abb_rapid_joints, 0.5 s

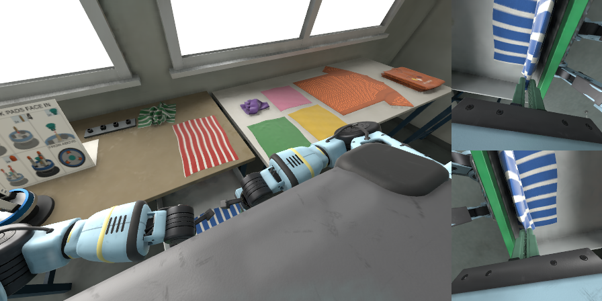R joints 77 49 -103 130 50 -72 -2, 277 -172 785, 0 9 -100, 100 0 0, 3. L joints 81 18 -106 116 57 -86 14, 275 45 787, 0 9 -100, -100 1 0, 8. Torso joints 471. Base. Head -25 50. Camera 140 -32 1385, 58 -27 -77, -42 -91 0
T_ROB_R: MoveAbsJ [77.3,48.8,-103.4,129.5,50.0,-71.9,-1.8], vmax, fine, tool0;
T_ROB_R: g_MoveTo 2.6;
T_ROB_L: MoveAbsJ [81.3,17.5,-105.9,116.0,57.3,-86.4,14.1], vmax, fine, tool0;
T_ROB_L: g_MoveTo 8.4;
Set_torso [470.5];
Set_base [0.0,0.0,0.0];
Set_head [-24.9,50.1];

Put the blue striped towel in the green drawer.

T_ROB_R: MoveAbsJ [76.2,46.6,-103.4,122.3,52.2,-68.9,-6.0], vmax, fine, tool0;
T_ROB_R: g_MoveTo 0.0;
T_ROB_L: MoveAbsJ [79.9,17.3,-106.0,108.8,57.7,-82.2,8.3], vmax, fine, tool0;
T_ROB_L: g_MoveTo 6.4;
Set_head [-24.8,50.1];
